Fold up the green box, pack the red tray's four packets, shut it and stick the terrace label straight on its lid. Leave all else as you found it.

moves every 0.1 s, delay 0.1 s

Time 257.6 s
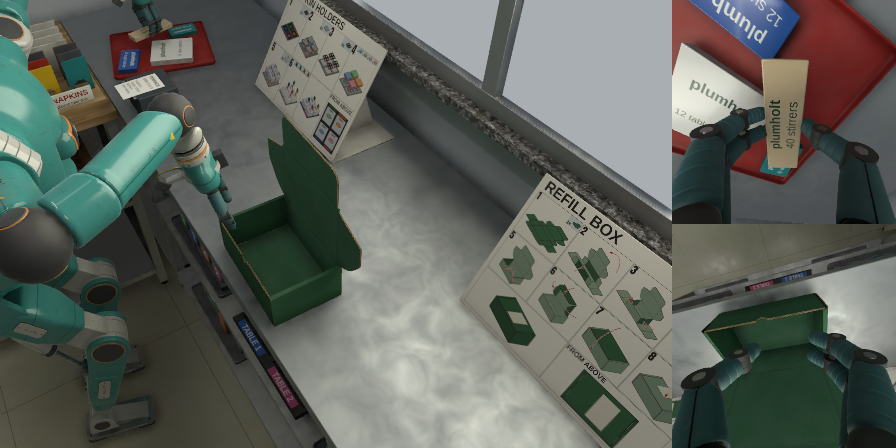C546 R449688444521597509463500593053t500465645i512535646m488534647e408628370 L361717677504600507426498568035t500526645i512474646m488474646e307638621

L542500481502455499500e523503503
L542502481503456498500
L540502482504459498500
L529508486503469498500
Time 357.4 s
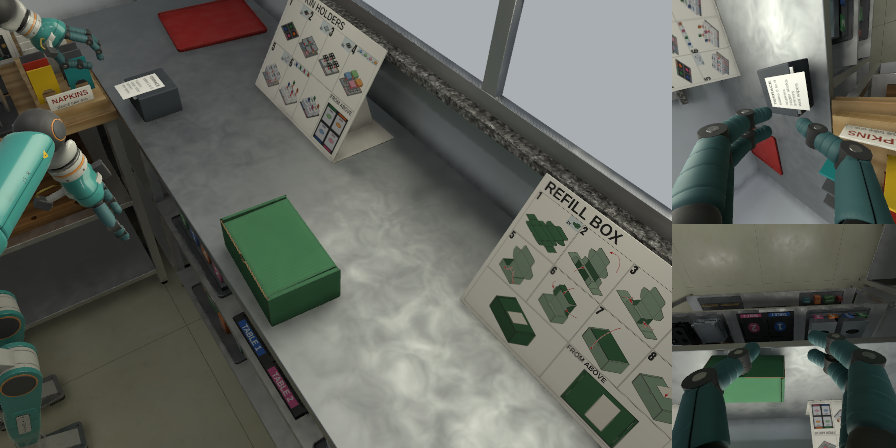C546 R400689438520597512446501584053t500464646i512534647m488534647e376637357 L351686579558574535426566484026t500522645i512479647m488479646e249625587

L503526499495487486500
L503523499495488486500
L502514499496493491500
L500505499
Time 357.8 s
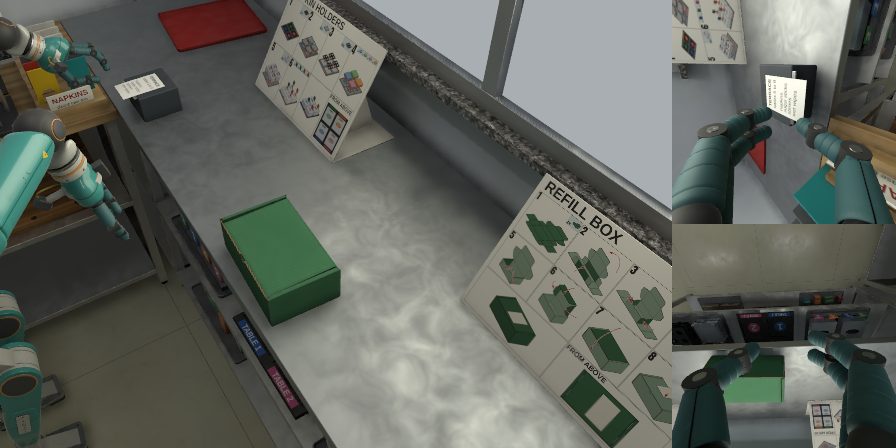C546 R400689438520597512446501584053t500464646i512534647m488534647e376637357 L352696579565565541444576467026t500522645i512479647m488479646e253630589

hold
hold
L501505501501499499500
L503511502502499498500
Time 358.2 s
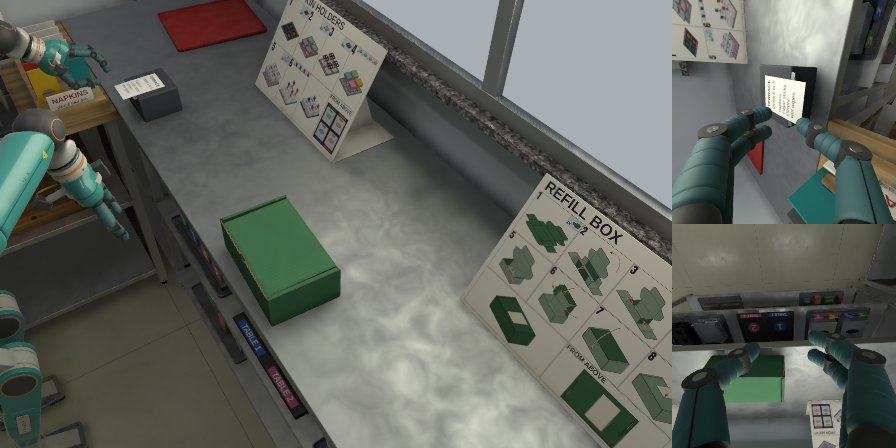C546 R400689438520597512446501584053t500464646i512534647m488534647e376637357 L352696579565564540446577466026t500522645i512479647m488479646e253631589

L505520502502500497500
L507525503502500495500
L508524504502500496500e517512502
L509519505502500497500e517509501
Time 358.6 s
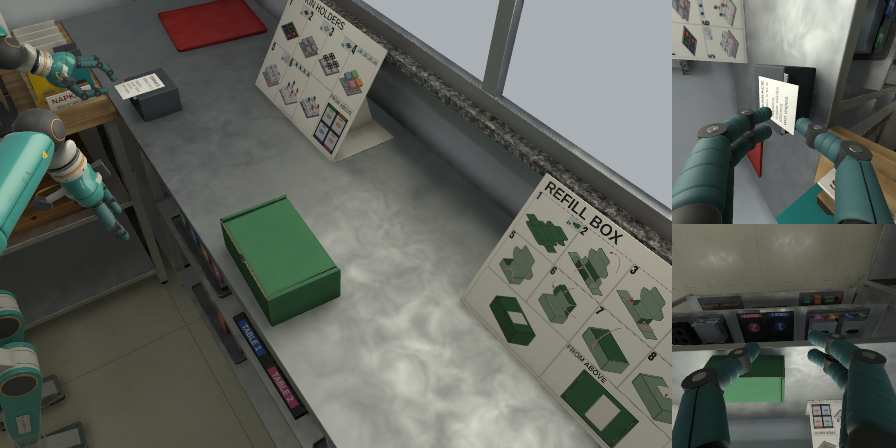C546 R400689438520597512446501584053t500464646i512534647m488534647e376637357 L355705580568559543450581468026t500522645i512479647m488479646e257635590

L511514506
L511511507
L508508505
L505504504
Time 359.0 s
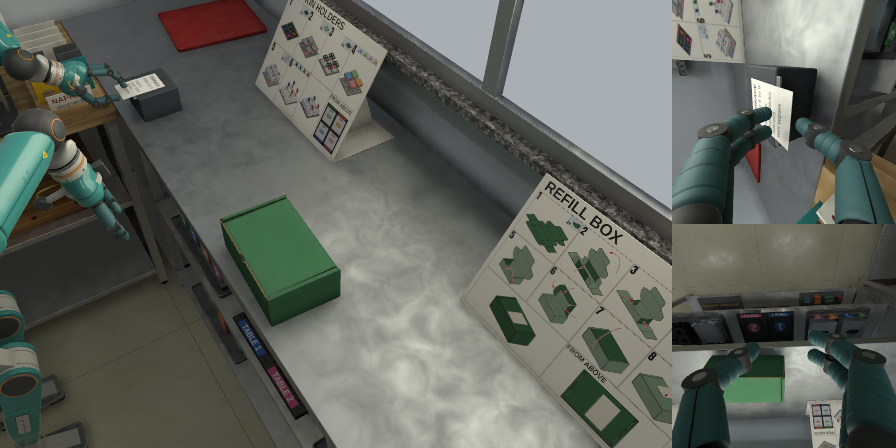C546 R400689438520597512446501584053t500464646i512534647m488534647e376636357 L359710582569557543451582469026t500522645i512479647m488479646e263638591

L503502502
hold
hold
Lt500496500i500505500m500504500
Lt500495500i500506500
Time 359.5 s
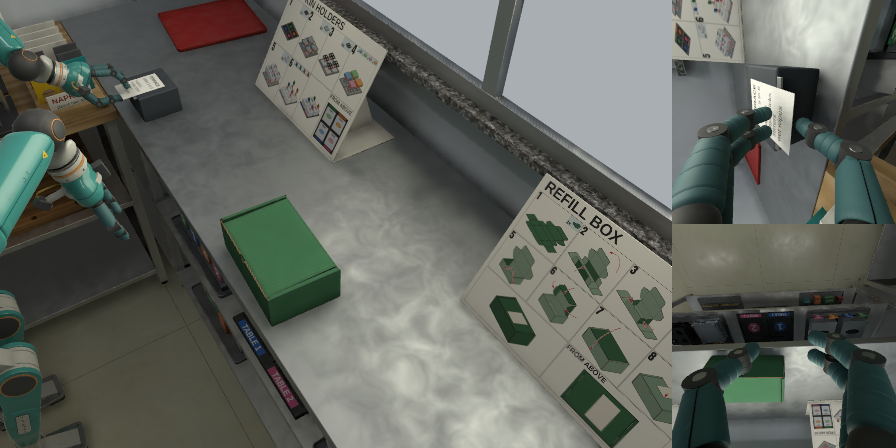C546 R400689438520597512446501584053t500464646i512534647m488534647e376636357 L360711583569557543451582469026t500522645i512479647m488479646e265639591

Lt500495500m500504500
Lt500495500i500506500m500504500
Lt500495500i500506500m500504500
Lt500495500i500506500m500504500
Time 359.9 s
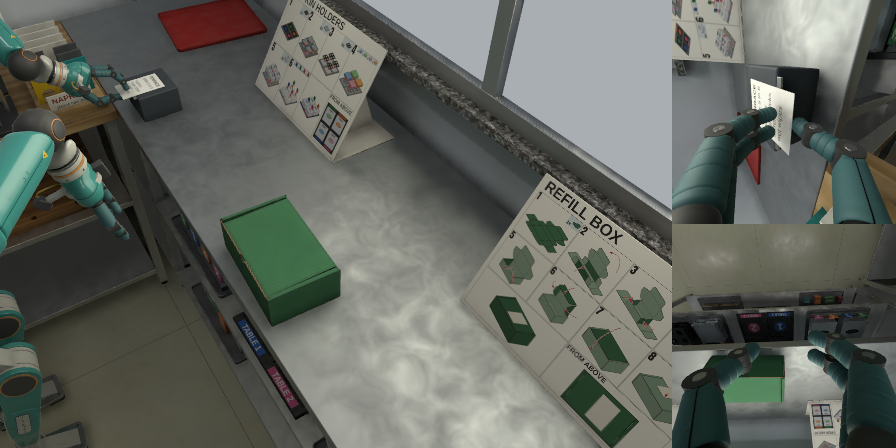C546 R400689438520597512446501584053t500464646i512534647m488534647e376636357 L360711583569557543451582469016t500516645i512485647m488483646e265639591

Lt500495500i500506499m500504500
Lt500495500i500506499m500504500
Lt500495500i500506500m500504500
Lt500497500i500501500m500505500
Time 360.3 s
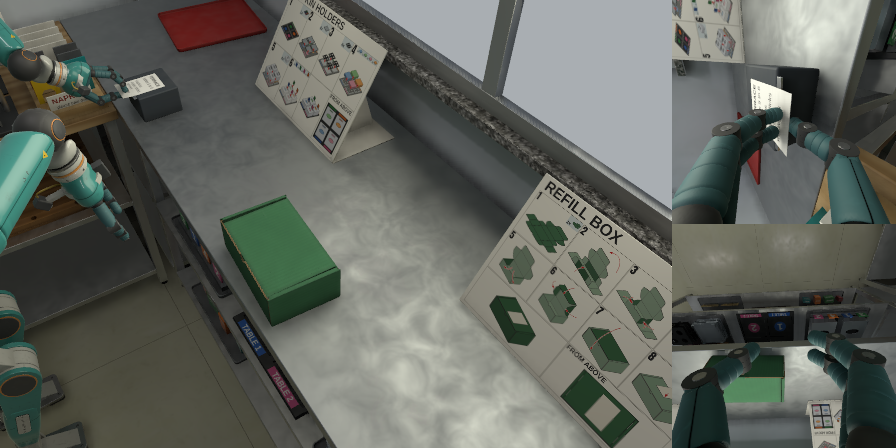C546 R400689438520597512446501584053t500464646i512534647m488534647e376636357 L360711583569557543451582469004t500511646i512491647m488488646e265639591

Lt500501500m500505500
Li500500499m500505500
Lt500497499i500503499m500500499
Lt500492497i500505498m500502499
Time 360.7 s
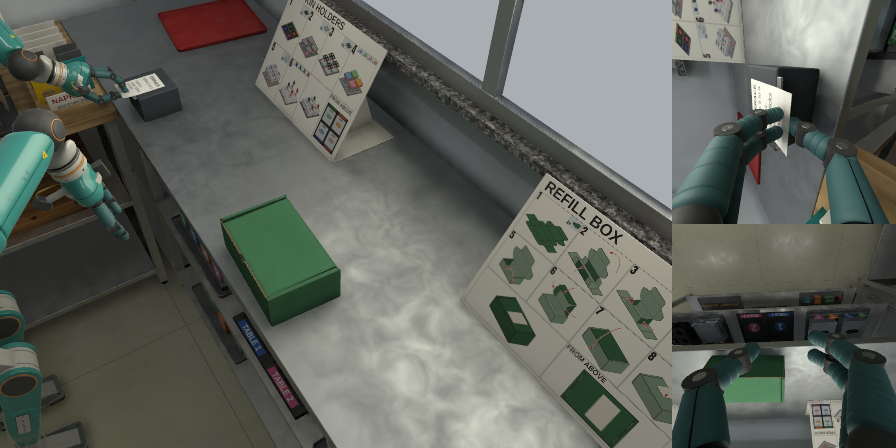C546 R400689438520597512446501584053t500464646i512534647m488534647e376636357 L360711583569557543452582469002t500511646i512492647m488492647e265639591

Lt500488495i500508497m500504497
Lt500488495i500510496m500508497
hold
Lm500508497
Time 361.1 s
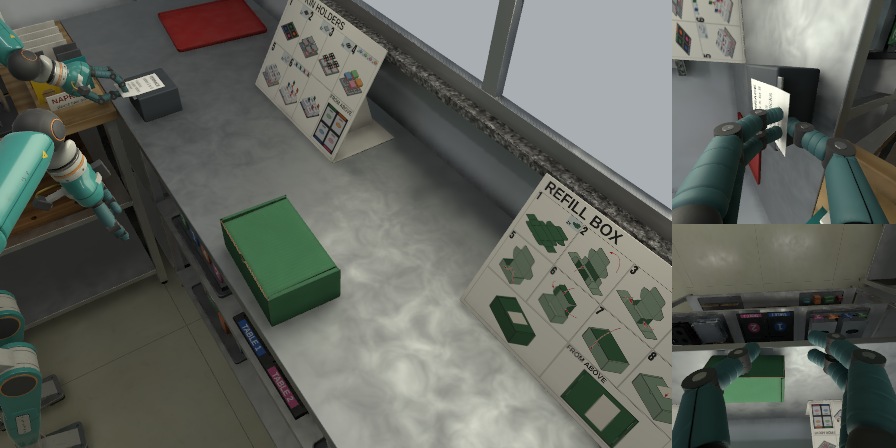C546 R400689438520597512446501584053t500464646i512534647m488534647e376636357 L360711583570557544452582469000t500508645i512492647m488492646e265639591

Li500511496
hold
hold
L500498500
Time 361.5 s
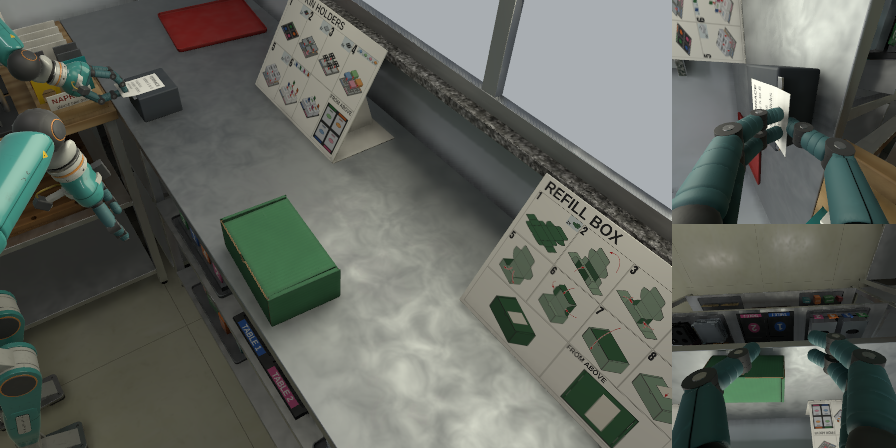C546 R400689438520597512446501584053t500464646i512534647m488534647e376636357 L360711583570557544452582469000t500507645i512492647m488492646e265639591

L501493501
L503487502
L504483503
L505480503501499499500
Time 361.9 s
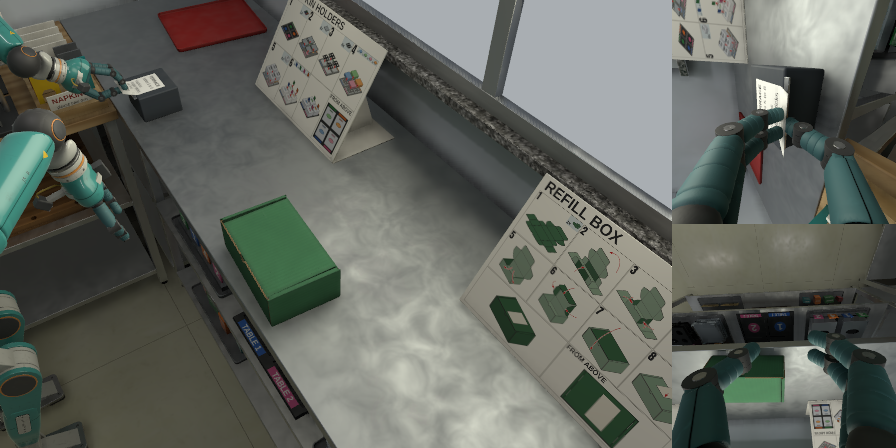C546 R400689438520597512446501584053t500464646i512534647m488534647e376636357 L361708583569557543451582469000t500506645i512493647m488493646e264637591

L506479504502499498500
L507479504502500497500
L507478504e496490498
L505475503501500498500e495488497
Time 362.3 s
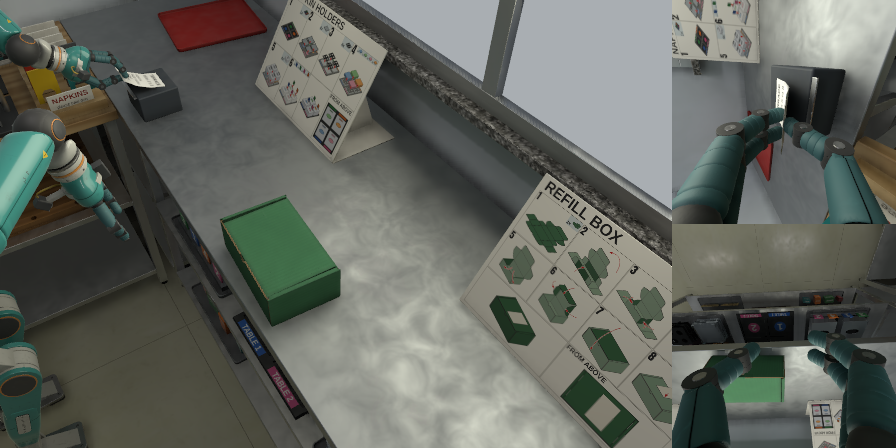C546 R400689438520597512446501584053t500464646i512534647m488534647e376636357 L363700585571555545454584471000t500506645i512494647m488493646e262635590

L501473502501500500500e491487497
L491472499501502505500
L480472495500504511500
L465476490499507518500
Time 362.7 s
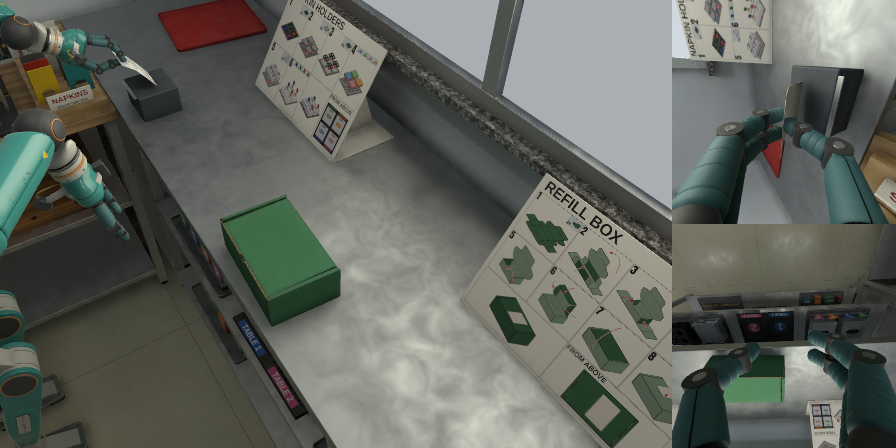C546 R400688438520597512446501584053t500464646i512534647m488534647e376637357 L363688586570555545452583472000t500506645i512494647m488493646e258629589

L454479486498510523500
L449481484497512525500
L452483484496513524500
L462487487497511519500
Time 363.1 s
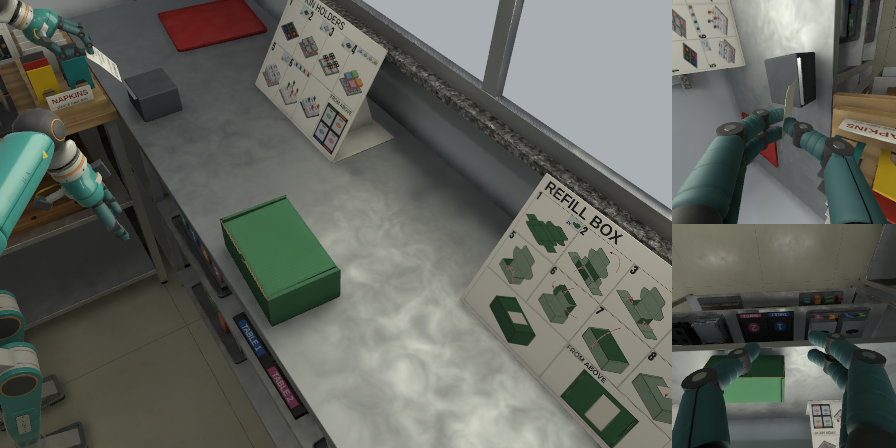C546 R400689438520597512446501584053t500464646i512534647m488534647e376637357 L345679580556575535426564479000t500506645i512494647m488493646e243625586

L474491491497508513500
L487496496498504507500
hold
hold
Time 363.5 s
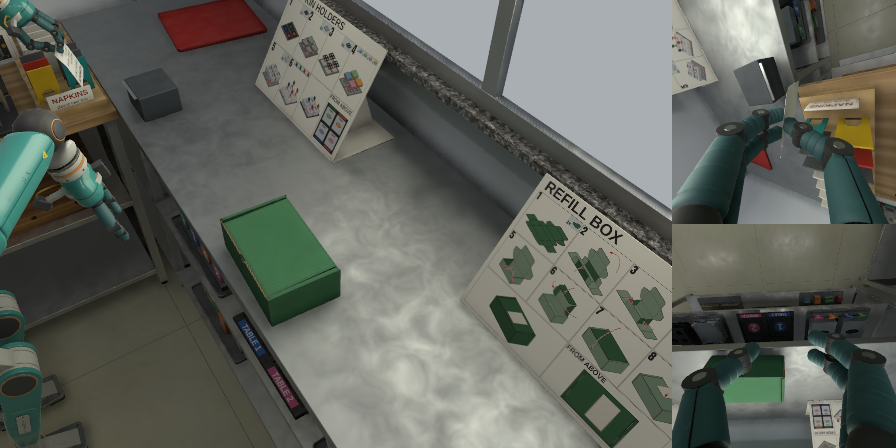C546 R400689438520597512446501584053t500464646i512534647m488534647e376637357 L332675576544586526413548487000t500506645i512494647m488493646e236626585

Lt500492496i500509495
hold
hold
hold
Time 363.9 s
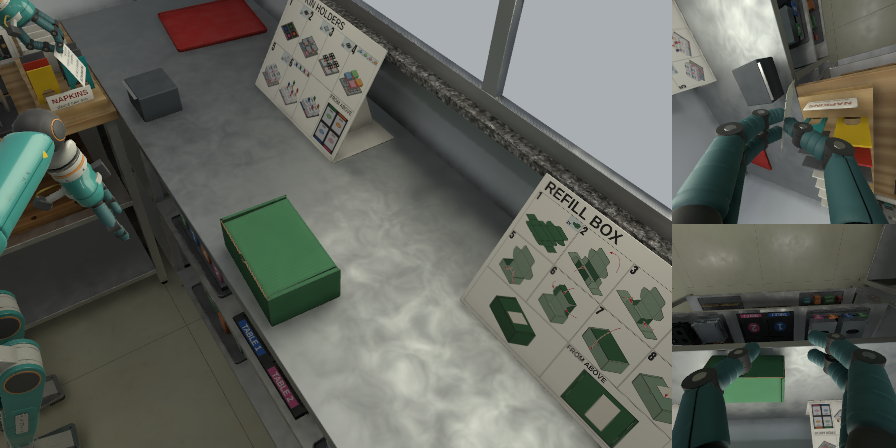C546 R400689438520597512446501584053t500464646i512534647m488534647e376637357 L332675576543586526413547487000t500507645i512494646m488493646e236626585

B501497500
B502494500
B502491500
B503488500
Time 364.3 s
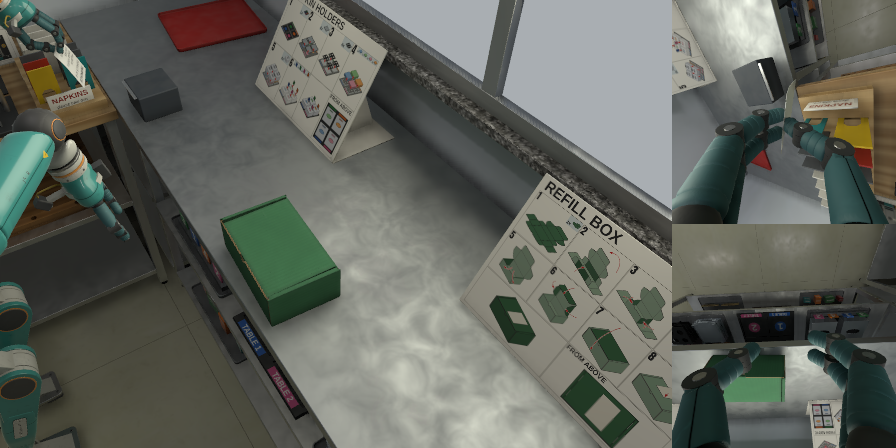C546 R400688437520597512446501584053t500464646i512534647m488534647e377637357 L333676576543586526413547487000t500507645i512494646m488493646e237626584

B503484500
B504481500
B505479500
B506477500
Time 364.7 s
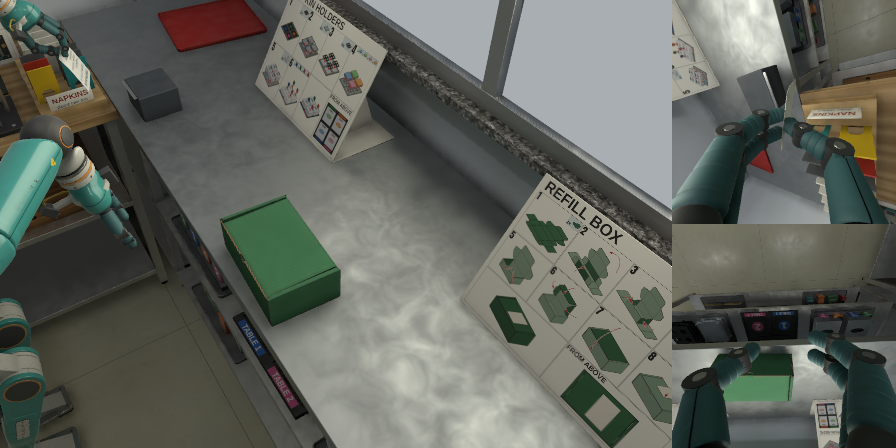C546 R405688432520597512446501584053t500464646i512534647m488534647e381637352 L338676571543586526413547487000t500507645i512494646m488493646e241626579

B506474500
B506471500
B506469501
B507468501
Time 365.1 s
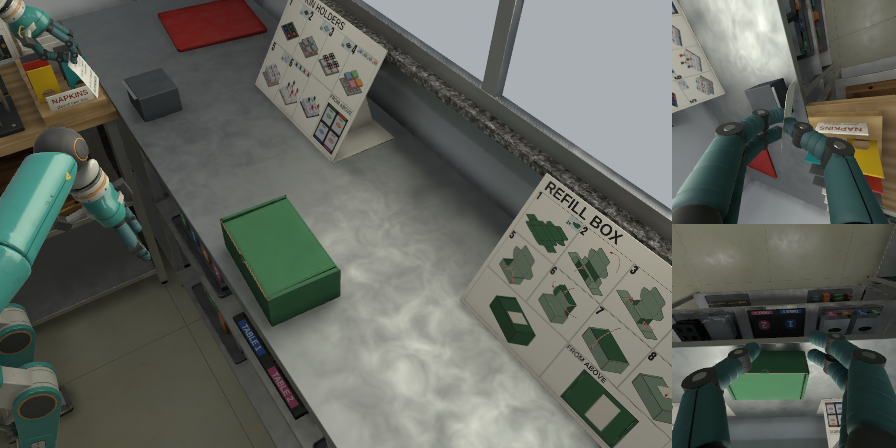C546 R413689425520597512446501584053t500464646i512534647m488534647e389637344 L346676563543586526413547487000t500507645i512494646m488493646e249626571

B508466500
B508464500
B508463500
B509462500
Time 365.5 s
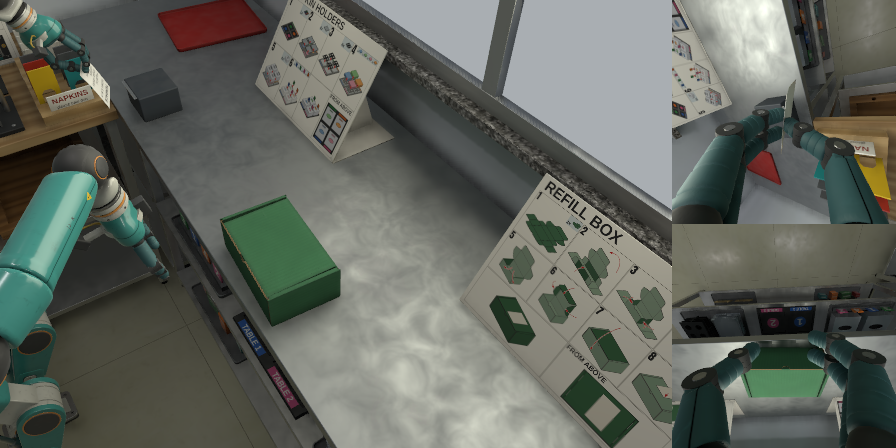C546 R423689414520597512446501584053t500464646i512534647m488534647e400637333 L356676552543586526413547487000t500507645i512494646m488493646e260626560

B509461500
B509460501
B509460501
B509460500
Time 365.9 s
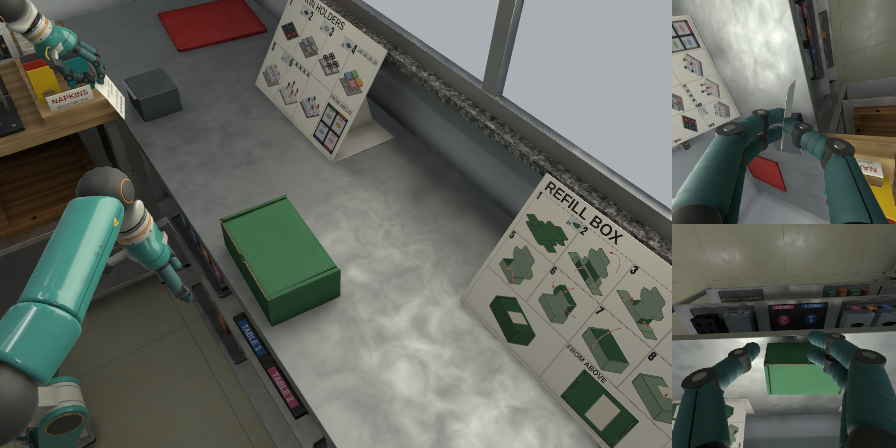C546 R436689402520597512446501584053t500464646i512534647m488534647e412637321 L368676540543586526413547487000t500507645i512494646m488493646e271626548

Lt500493497m500507497 B508460500
B508461500
B509461500
B509462500
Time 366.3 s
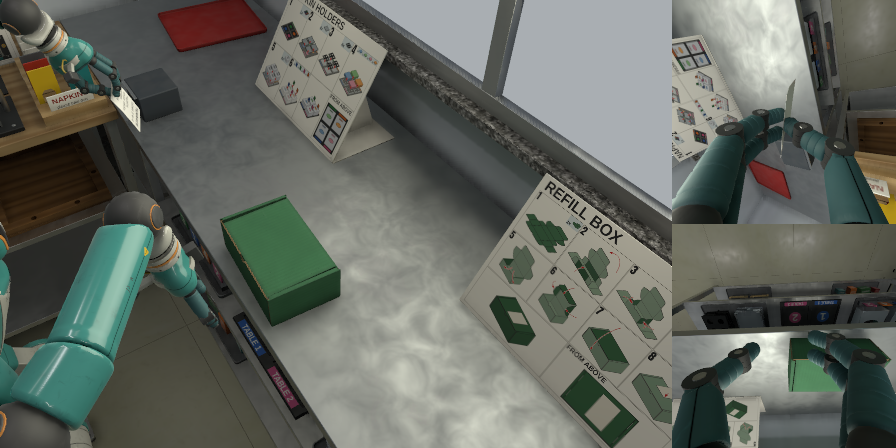C546 R448689389520597512446501584053t500464646i512534647m488534647e424637309 L380675527543586526413547487000t500507645i512494646m488493646e283626536

B508463500
B508465500
B508467500
B507468501
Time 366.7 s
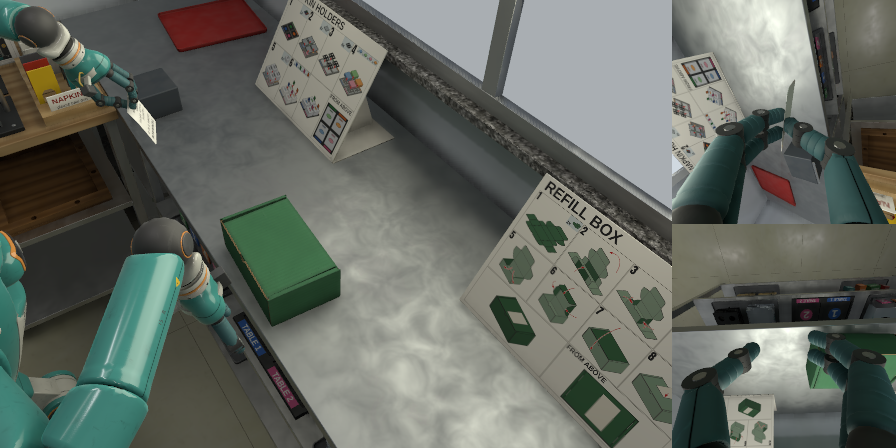C546 R459689378520597512446501584053t500464646i512534647m488534647e436637297 L391675516543586526413547487000t500507645i512494646m488493646e295626524

B506470501
B506472500
B506475500
B505478500
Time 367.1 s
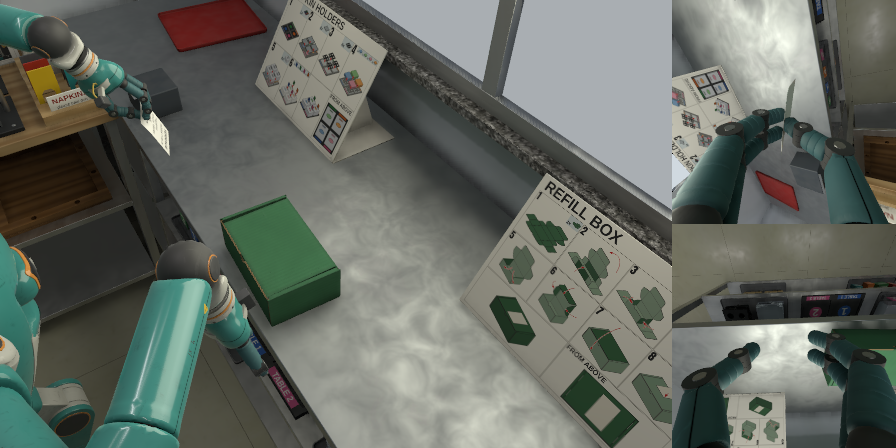C546 R469689368520597512446501584053t500464646i512534647m488534647e445637288 L401675506543586526413547487000t500507645i512494646m488493646e304626514

B504480500
B504483500
B503486500
B502489500
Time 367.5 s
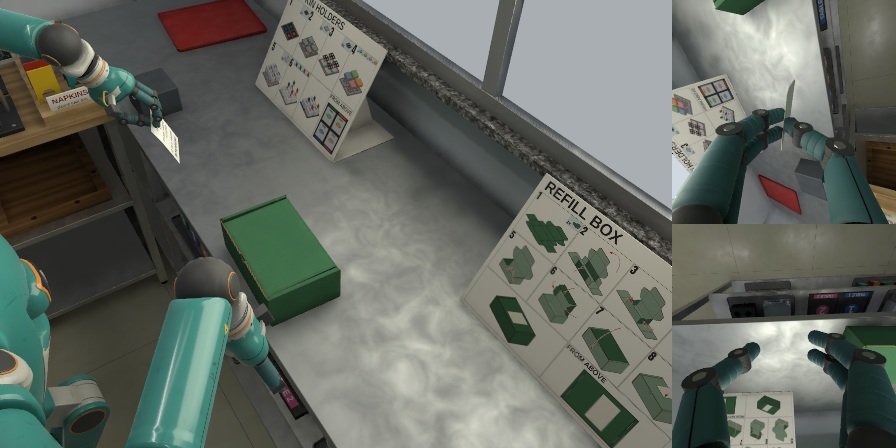C546 R475689362520597512446501584053t500464646i512534647m488534647e451637282 L407675500543586526413547487000t500507645i512494646m488493646e310626508

B502492500
B501495500
hold
hold
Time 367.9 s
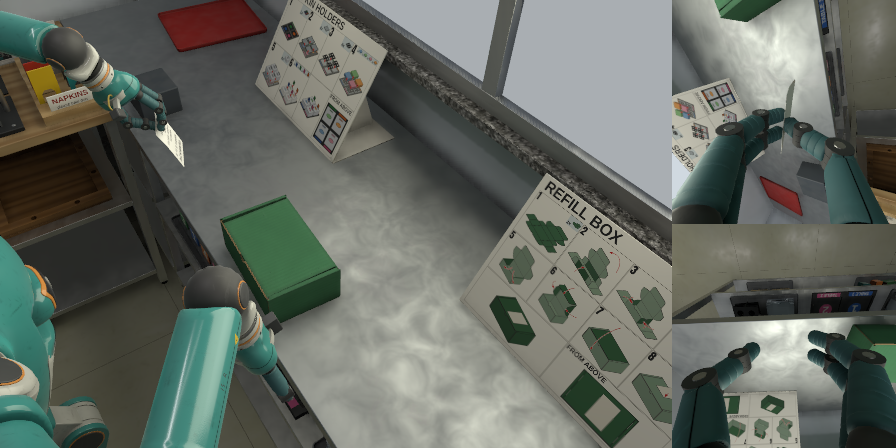C546 R478689359520597512446501584053t500464646i512534647m488534647e454637279 L410675497543586526413547487000t500507645i512494646m488493646e313626505

hold
hold
hold
R503501509502500502500t500501500i500499500 L508501491500499498500
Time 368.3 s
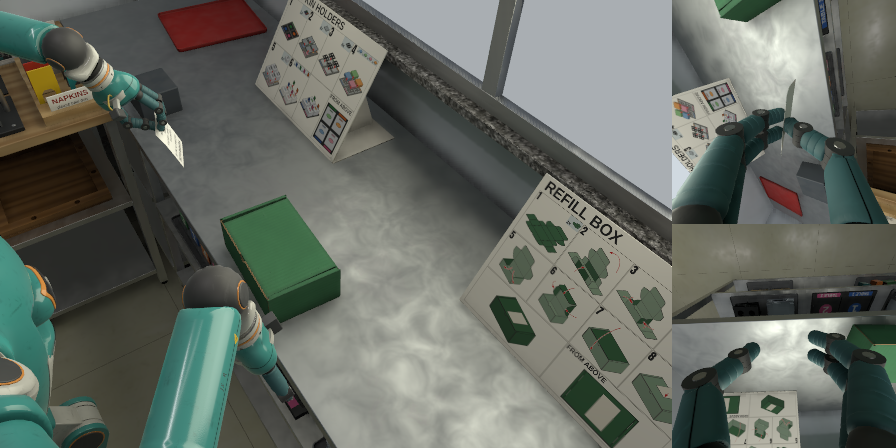C546 R477689359520597512446501584053t500464646i512534647m488534647e454637279 L409676497543586526413547487000t500507645i512494646m488493646e313626505

R507501521504500505500t500505499i500496499m500497499 L517502481501498496500
R513502536506500508500t500503500i500497500m500497500 L530504468501497493500
R517503547508500510500t500509500i500491500m500491500 L540506458501495491500
R519503554509500512500t500510500i500489500m500489500 L545506453501495489500m500508496e566479495
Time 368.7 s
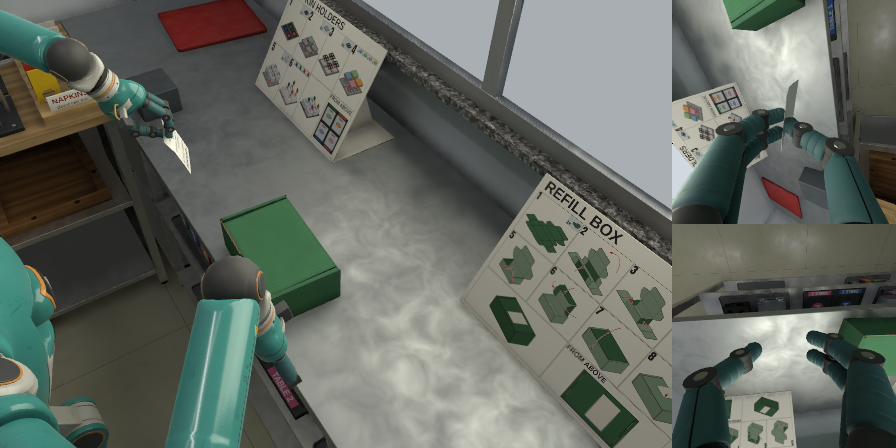C546 R480689368513598517446493584048t500467645i512532646m488533646e461644285 L416676490547584528416552485000t500507645i512494646m488493646e322623506

R520503556510500512500t500504500i500497500m500498500 L545506451501495488500e570481489
R520503556510500512500t500502500i500498500m500498500 L545505451500495488500e572485482
R519504556510500512500t500508500i500492500m500492500 L545506451500495488500e574492476
R519503555511501511500t500512500i500488500m500488500 L545506451500496488500e572498470
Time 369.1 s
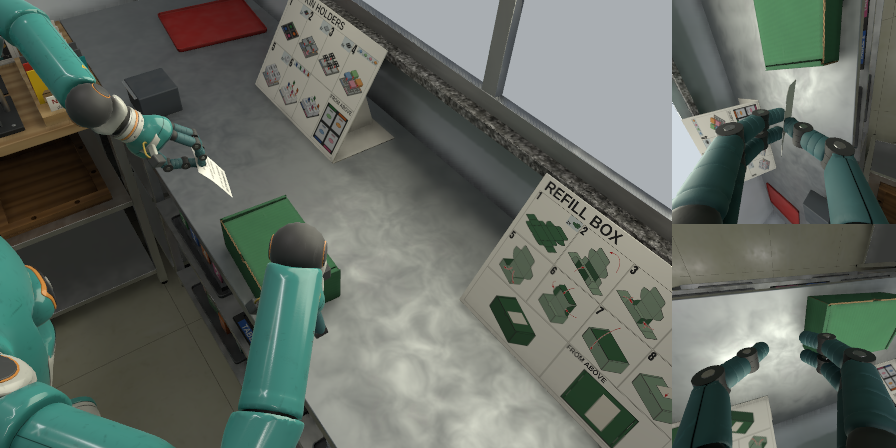C546 R488690391495595530450472582035t500474645i512525647m488526646e473657305 L436679469557575533427565479000t500507645i512494646m488493646e352615501

R518503552510501511500t500505500i500495500m500495500 L545507451500496488500e568503466
R514502540508500508500t500505500i500495500m500495500 L544506452500496488500e563507461
R510502527505500505500t500505500i500495500m500495500 L542505454499496489500e554509460
R506501513503501502500t500505500m500495500 L533504463499497491500
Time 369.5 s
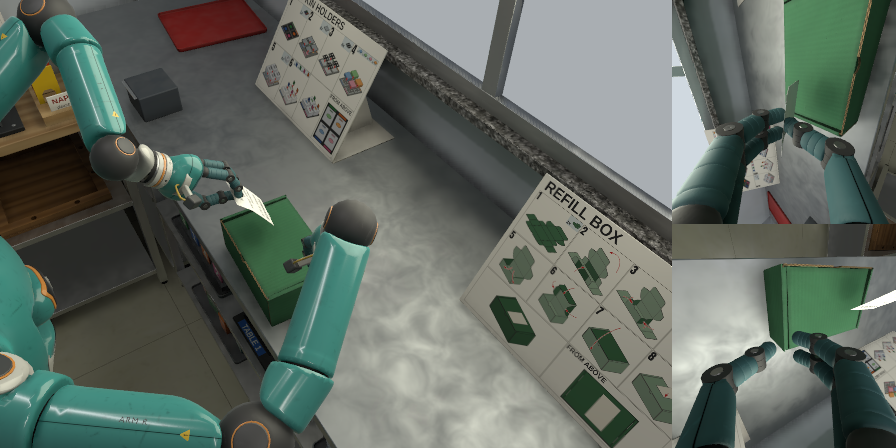C546 R495691413480588542456453577018t500483646i512517647m488518646e477663324 L455681448567564538441577475000t500507645i512494646m488494646e381615486

Rt500505500i500495500m500495500 L522503474500499493500
Rt500505500i500495500m500495500 L511502488
Rt500505500i500495500m500495500 L503501497
R500500500500500500500t500505500i500494500m500495500
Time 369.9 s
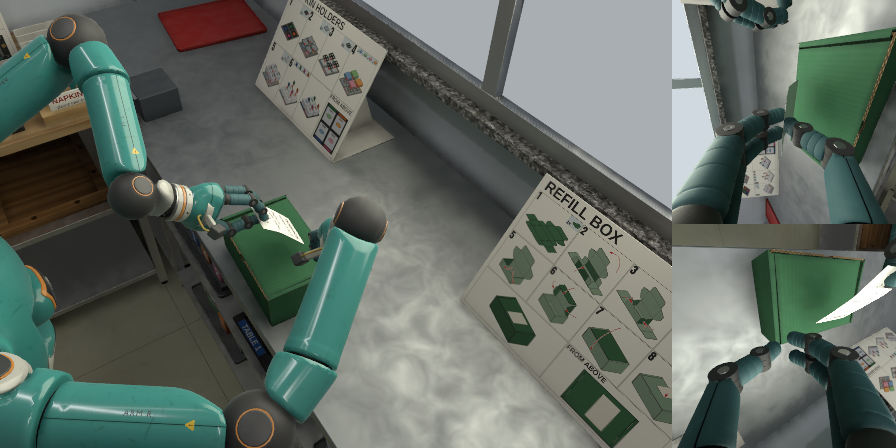C546 R497691417479587545458451576005t500489646i512511647m488512647e477664327 L466682436572557539449582473000t500507645i512494646m488494646e394619476

Rt500504500i500495500m500495500
Rt500501500i500498500m500497500 L501500500
Rt500505498i500496498m500496498 L503503502
Rt500511495i500491496m500492496 L505507504
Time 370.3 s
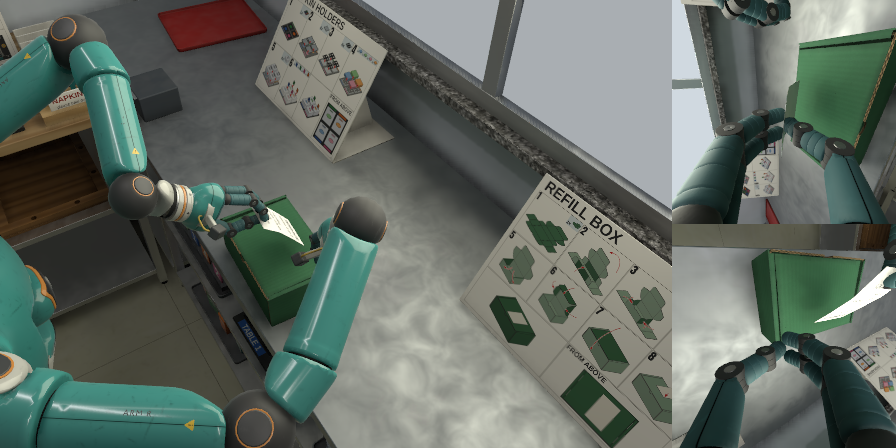C546 R497692417479587545458451576000t500494646i512506647m488507647e477664327 L466682436572557539449582473000t500507645i512494646m488494646e394619476

Rt500517491i500487494m500488494 L509512506
Rt500513493i500490495m500491496 L511516506
Rt500505498i500495498m500496499 L507518504e505510500
R500500501t500500501i500499500m500500501 L502517501e505509499
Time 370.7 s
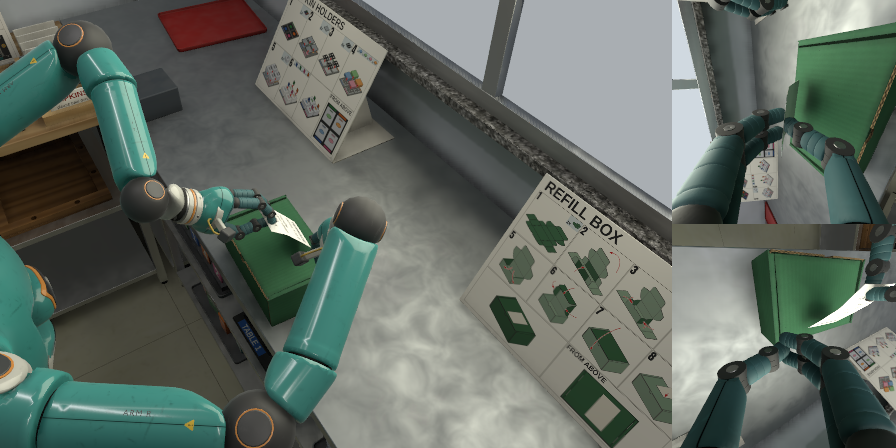C546 R497691417479587545458451576000t500498644i512503646m488504645e477664327 L469687438572558539449582473000t500507645i512494646m488494646e395623476

R496502506t500499500i500499500m500501500 L496516498e505508498
R492505514i500499500 L493515496e505507497
R486509524 L491515496
R482511532t500502499i500498499m500498500 L491515496
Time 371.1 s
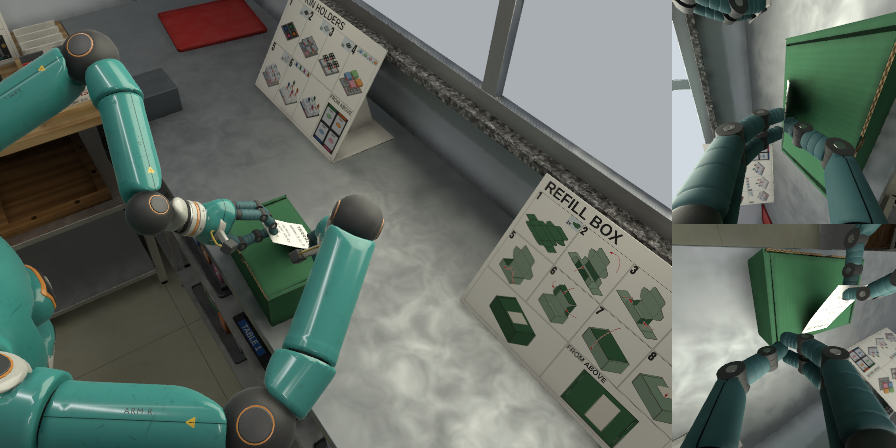C546 R495693419479587545457451576000t500496645i512504646m488505646e477664329 L468694438572557539449582473000t500507645i512494646m488494646e397626475

R480512536 L492515495
R479514536 L493514496499499501500
R480516535 L495511497
R482518532e496506524 L497507498
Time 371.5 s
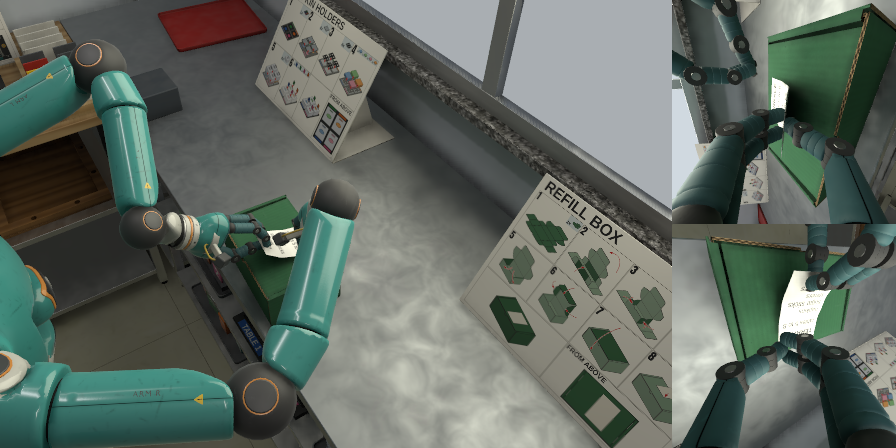C546 R487698434479587545457451576000t500496645i512504646m488504646e476668340 L465700436572558539449581472000t500507645i512494646m488494646e399630475

R487519524t500503499i500498499 L498504499
R492519514
R496517506
R499515502t500502499
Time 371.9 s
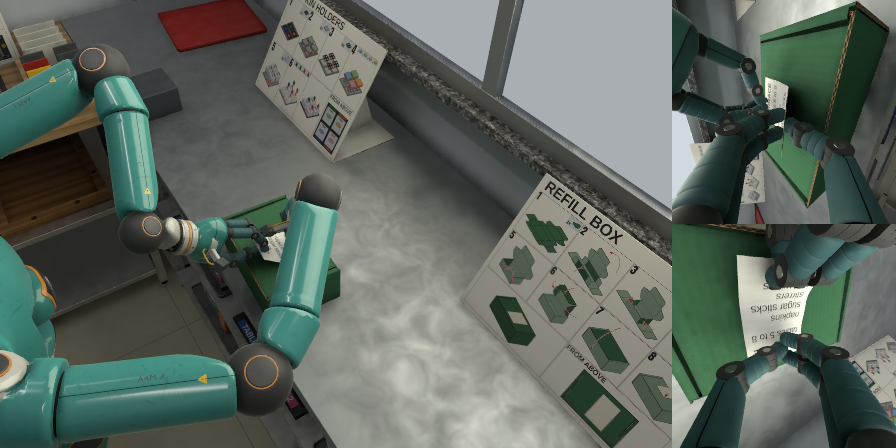C546 R481706444479587545458451576000t500496645i512504646m488504646e475671348 L464703436571558539449581472000t500507645i512494646m488494646e400632475

R500512500t500501500
R500512500t500505498i500493497m500494497
R500511500t500510495i500488495m500489495
Rt500512494i500486494m500487494
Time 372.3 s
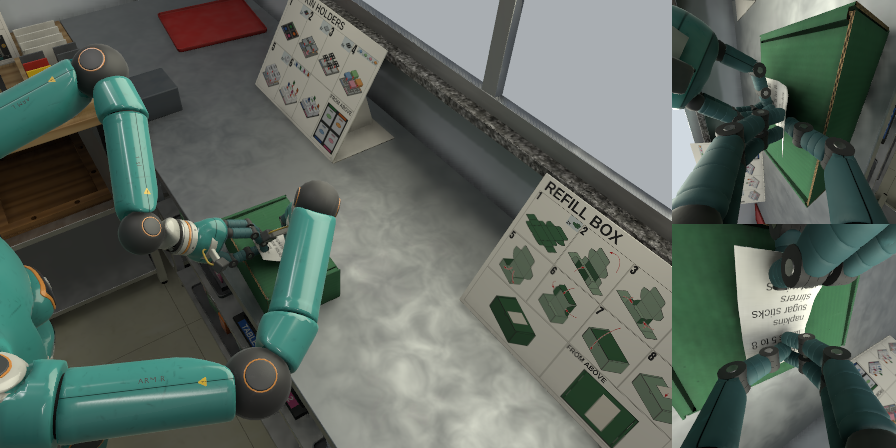C546 R481708445479586546457450575000t500499643i512505646m488505647e474673348 L464702436571558539449581472000t500507645i512494646m488494646e400632475

hold
hold
Rt500508496i500489496m500491496 Lt500495498i500507497m500505498
Rt500504499i500492498m500495498 Lt500498499i500502499m500502499
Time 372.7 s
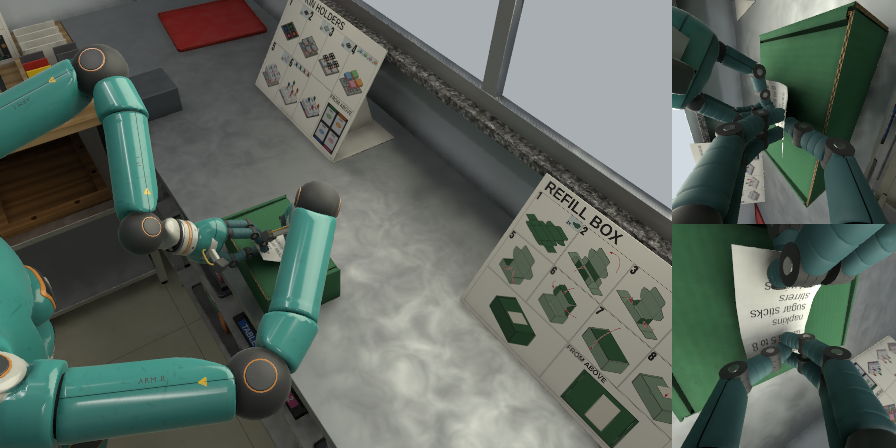C546 R481708445478586546458449575000t500500643i512505646m488504646e474673348 L464703436571558539449581472000t500507645i512494646m488494645e400632475

Rt500501500i500495499m500497499 Lt500501500i500499500m500499500
Rt500499500m500497499 Lt500502500i500498500m500498500
Lt500503500i500496500m500496500
Rt500501500 Lt500504500i500495500m500495500
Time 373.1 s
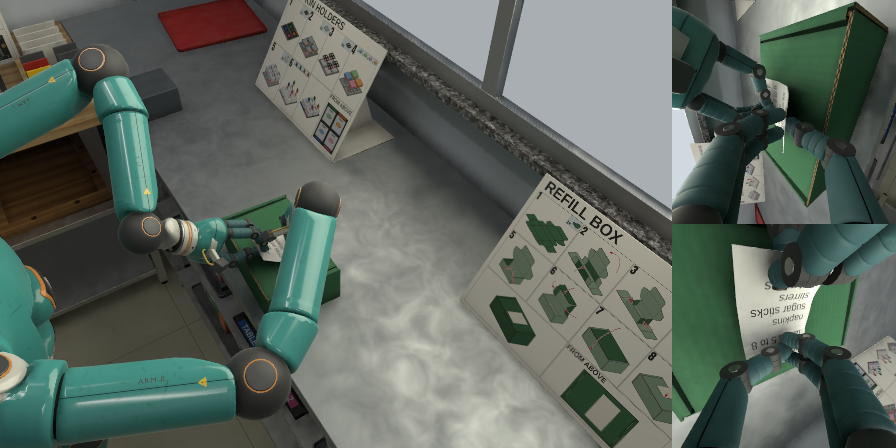C546 R481708445478586546458449575000t500500643i512505646m488506647e474673348 L464702436571558539449581472000t500509646i512493646m488493646e400632475

Rt500503499i500493498m500494497 Lt500509499i500492500m500493500
Rt500504499m500493497 Lt500509500m500494501
Rt500504498i500492497 Lt500508499i500495500m500495501
Rt500505498i500491497m500493497
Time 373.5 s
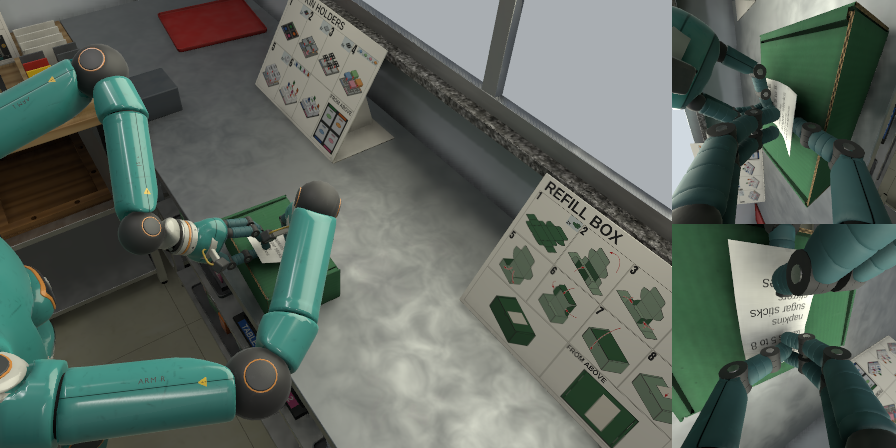C546 R481708445478586546458449575000t500500643i512505646m488505646e474673348 L464702436571558539449581472014t500517646i512487646m488487646e400632475

Rm500492497
Rt500504498i500492497m500493497 L499500499
Rt500500501i500495499m500496499 L498500499t500499499
L496500498t500498499
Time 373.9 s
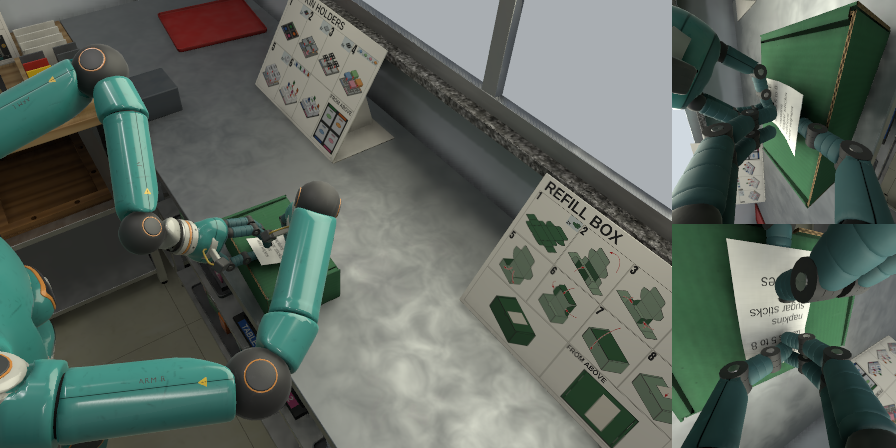C546 R481708445478586546458449575000t500500643i512505646m488505646e474673348 L464702436571558539449581472021t500522645i512484646m488484646e400632475

L494500497t500497500
Rm500496498 L492501495t500496500e501497498
L490500494e502496496
L488499492t500497499e502497496
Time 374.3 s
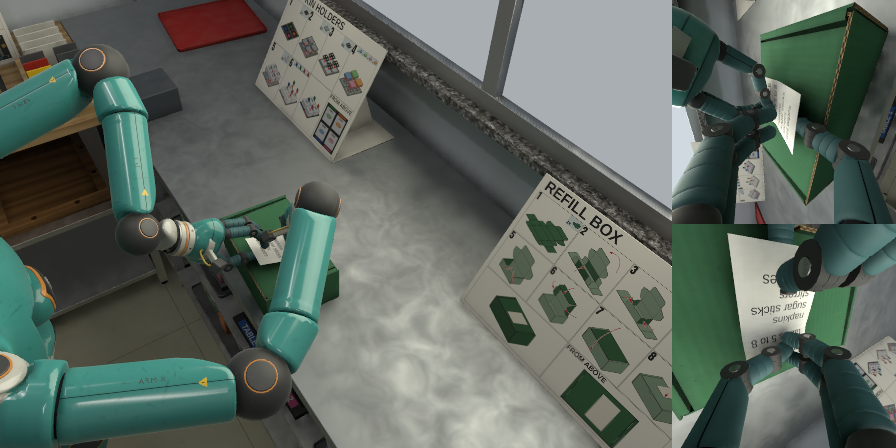C546 R481709445478586546458449575000t500501643i512506647m488506647e474673348 L463702435571558539449582472019t500520646i512484646m488484646e400632474

Rt500499500 L486499491e502498496
L486500491t500498499e502499497
L489499492e500496497
L492499494e501497497
